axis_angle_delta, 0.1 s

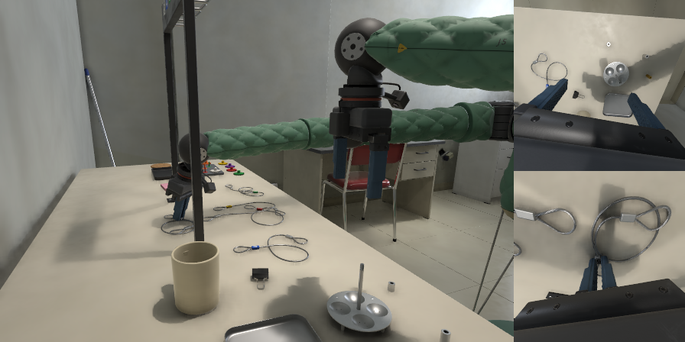R 1164 -214 15, 26 -18 -95, 57 82 0, 9. L 849 204 211, 0 0 -100, 0 100 0, 110. Camera 1112 688 351, -19 -96 -23, -98 19 0

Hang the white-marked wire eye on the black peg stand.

right position: -0.2 0.0 -0.1; rotation: 0.48 0.86 0.16 0.3; gripper: 0.0
left position: 0.1 0.0 0.0; rotation: 0.85 -0.48 -0.19 0.1
